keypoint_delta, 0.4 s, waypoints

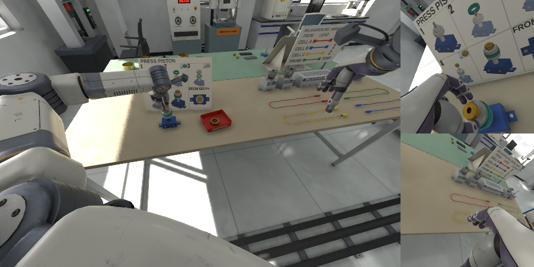R 384 234 353, 0 100 0, 37 0 93, 96, tips 15 -12 123, 21 106 124, 4 106 125, -13 107 122, -28 104 102. L -177 424 555, 1 100 0, 46 0 -89, 37, tips 15 -21 125, 24 -73 125, 7 -73 126, -10 -40 66, -21 -39 60. Head 22 49. Camera 1372, 0 75 66, 100 0 0

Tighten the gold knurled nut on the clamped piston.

R500500500500500500500500500 L502501500522501542471501457t500498500i500501500m500502500r500500500l500500500
